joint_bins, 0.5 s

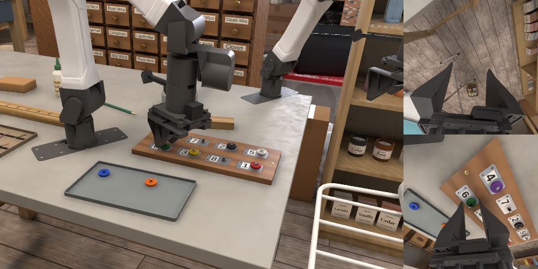R joints 38 -3 129 56 90 30, 196 -166 30, -3 -3 -100, -15 99 -3, 34. L joints 2 27 73 83 92 -2, 398 296 117, -4 3 -100, 8 100 3, 75. Camera 782 -509 388, -71 54 -45, 59 81 4

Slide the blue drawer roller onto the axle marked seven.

112 110 122 148 127 92 115 128 128 128 128 128 128 255
